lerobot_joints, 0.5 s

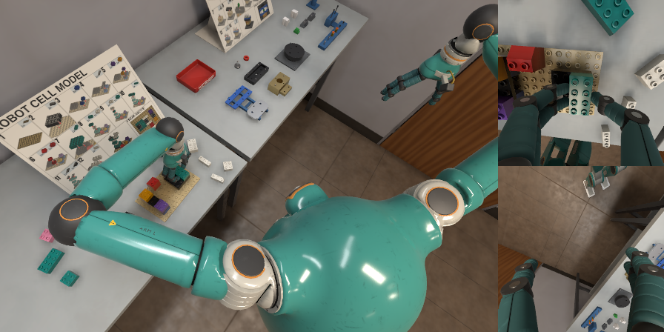R joints 104 102 -59 110 119 -112 -27, 334 -383 343, 1 0 -100, 40 92 0, 126, tips 0 -75 146, 12 74 147, -12 74 147. L joints 83 79 -80 110 -88 76 -1, 425 310 47, -3 2 -100, 64 -77 -4, 28, tips 0 22 144, 12 -24 146, -12 -24 146. Torso joints 473. Base. Camera 26 295 875, 38 -24 -89, -32 -94 12
{"right_j1.pos": 104.3, "right_j2.pos": 102.3, "right_j3.pos": -59.0, "right_j4.pos": 109.6, "right_j5.pos": 118.9, "right_j6.pos": -112.4, "right_j7.pos": -27.4, "right_grip.pos": 100, "right_thumb_x.pos": 0.0, "right_thumb_y.pos": -74.9, "right_thumb_z.pos": 145.6, "right_index_x.pos": 11.5, "right_index_y.pos": 73.6, "right_index_z.pos": 146.7, "right_middle_x.pos": -11.5, "right_middle_y.pos": 73.6, "right_middle_z.pos": 146.7, "left_j1.pos": 82.6, "left_j2.pos": 79.2, "left_j3.pos": -80.3, "left_j4.pos": 110.3, "left_j5.pos": -88.3, "left_j6.pos": 76.5, "left_j7.pos": -1.1, "left_grip.pos": 22, "left_thumb_x.pos": 0.0, "left_thumb_y.pos": 21.7, "left_thumb_z.pos": 144.2, "left_index_x.pos": 11.5, "left_index_y.pos": -23.5, "left_index_z.pos": 146.1, "left_middle_x.pos": -11.5, "left_middle_y.pos": -23.9, "left_middle_z.pos": 145.9, "t1.pos": 473.3, "forward.pos": 0.0, "left.pos": 0.0, "turn_left.pos": 0.0}

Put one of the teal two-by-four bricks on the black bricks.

{"right_j1.pos": 104.3, "right_j2.pos": 102.3, "right_j3.pos": -59.0, "right_j4.pos": 109.8, "right_j5.pos": 118.9, "right_j6.pos": -112.4, "right_j7.pos": -27.3, "right_grip.pos": 100, "right_thumb_x.pos": 0.0, "right_thumb_y.pos": -74.9, "right_thumb_z.pos": 145.6, "right_index_x.pos": 11.5, "right_index_y.pos": 73.6, "right_index_z.pos": 146.8, "right_middle_x.pos": -11.5, "right_middle_y.pos": 73.6, "right_middle_z.pos": 146.8, "left_j1.pos": 84.7, "left_j2.pos": 86.2, "left_j3.pos": -78.6, "left_j4.pos": 112.2, "left_j5.pos": -83.6, "left_j6.pos": 78.8, "left_j7.pos": -5.2, "left_grip.pos": 58, "left_thumb_x.pos": 0.0, "left_thumb_y.pos": 49.2, "left_thumb_z.pos": 145.3, "left_index_x.pos": 11.5, "left_index_y.pos": -48.9, "left_index_z.pos": 146.2, "left_middle_x.pos": -11.5, "left_middle_y.pos": -49.3, "left_middle_z.pos": 146.0, "t1.pos": 473.9, "forward.pos": -0.1, "left.pos": 0.1, "turn_left.pos": 0.0}
